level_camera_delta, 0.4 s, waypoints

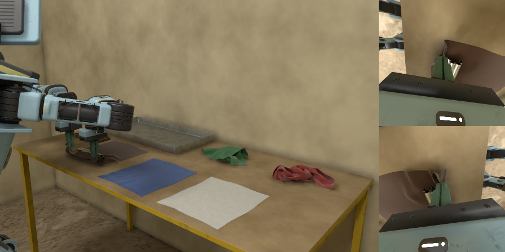R -406 522 1464, 0 100 0, -65 0 -76, 2. L -546 513 1575, 0 100 -1, 64 1 76, 2. Base. Camera 1366, 0 26 97, 100 -1 0

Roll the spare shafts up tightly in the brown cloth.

R506494508500500500498 L508494512499500500498 B500500500
